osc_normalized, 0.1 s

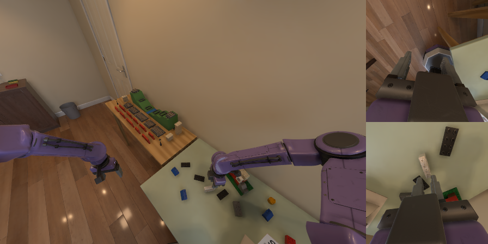R 399 -209 87, 0 -1 -100, 100 -4 0, 21. L 475 325 141, 0 0 -100, 9 -100 0, 73. Base. Camera 135 -9 768, 75 -8 -65, -11 -99 0

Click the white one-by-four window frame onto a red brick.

[0.000, 0.006, -0.005, 0.000, 0.001, 0.013, 0.55, 0.000, 0.000, 0.000, 0.000, 0.000, 0.000, -0.56, 0.000, 0.000, 0.000]
